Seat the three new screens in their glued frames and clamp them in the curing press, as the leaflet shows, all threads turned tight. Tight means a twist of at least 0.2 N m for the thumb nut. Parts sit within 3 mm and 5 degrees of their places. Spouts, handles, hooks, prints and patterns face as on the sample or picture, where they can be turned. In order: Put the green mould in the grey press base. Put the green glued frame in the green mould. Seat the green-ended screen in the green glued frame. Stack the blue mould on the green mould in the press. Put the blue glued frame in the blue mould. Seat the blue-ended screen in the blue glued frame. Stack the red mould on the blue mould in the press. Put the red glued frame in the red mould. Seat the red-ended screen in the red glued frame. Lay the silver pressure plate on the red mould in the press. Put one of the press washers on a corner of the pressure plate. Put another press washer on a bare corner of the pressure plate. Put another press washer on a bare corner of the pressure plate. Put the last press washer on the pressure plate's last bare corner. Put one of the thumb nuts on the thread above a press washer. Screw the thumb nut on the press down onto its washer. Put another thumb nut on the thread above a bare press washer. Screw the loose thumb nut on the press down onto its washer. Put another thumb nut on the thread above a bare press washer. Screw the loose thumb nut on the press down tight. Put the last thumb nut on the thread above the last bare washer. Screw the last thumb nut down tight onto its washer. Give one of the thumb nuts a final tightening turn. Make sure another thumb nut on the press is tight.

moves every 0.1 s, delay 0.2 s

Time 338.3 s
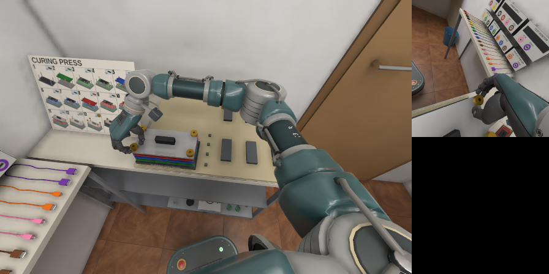C554 R438616326500600500426500433030t515525624i524569625m506570625r490541565l478539559e535571328 E483553

R498500499501441499500t500503500m500500499e438483487
R499500499500452499500t499500500m500499499
R500499500501494499500t500507499i499496499m500496499r500500498l500500499e492493498
R501499500501537500500t501513496i499493498m500493498r500500497l501500497
R504499500501556500500t502517495i499492497m500493498e557507515
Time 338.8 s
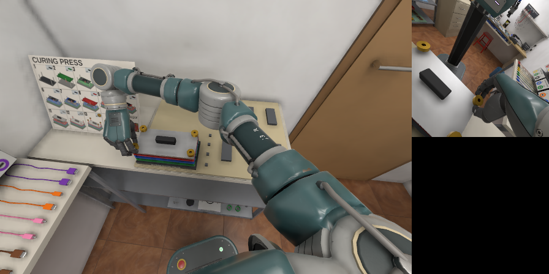C554 R438616326500600499510499400024t515527624i524565626m506566625r490540566l478539559e507567323 E483553

R503499499500558501500t503516495i499490497m500493497r500500497l501501497e559504512
R502499499500557501500t504514496m500492497r500500497
R502499498500555501500t505514496l500500498
R501498498500549501500r500500497l500500498
R501498498500542501500
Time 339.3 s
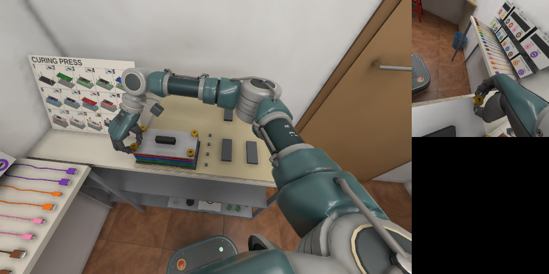C554 R438616326500600500416501446019t513530624i525564625m507564625r490540561l479540555e537569328 E483553

R501499497500539501500t505512497i498491498m499492498r500501497l500501498e516480502
R501499497500538501500l500501498
R500498497500538501500t505511498i498491498m499493498
R500499497500538500500t504508498i498492498m500494498r499501499l500501499
R499499497500541500500t503506498i498493498m500495498r499501499l500501499
